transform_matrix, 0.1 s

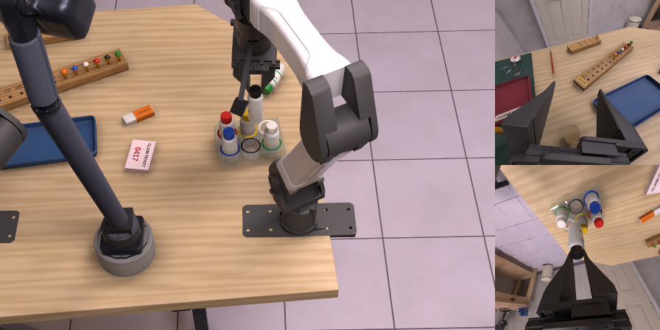R 225 -229 167, 34 -2 -94, 7 100 0, 19. L 266 337 119, 87 -25 -42, -37 -90 -23, 75. Camera -780 -229 1201, 63 1 -78, -1 -100 -2
right matrix: -0.938 0.074 0.337 0.225 0.071 0.997 -0.021 -0.229 -0.338 0.004 -0.941 0.167; gripper: 0.019
left matrix: 0.324 -0.367 0.872 0.266 -0.358 -0.901 -0.246 0.337 0.876 -0.232 -0.423 0.119; gripper: 0.075

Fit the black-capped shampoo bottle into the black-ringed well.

right matrix: -0.937 0.075 0.341 0.212 0.072 0.997 -0.023 -0.220 -0.342 0.003 -0.940 0.155; gripper: 0.014
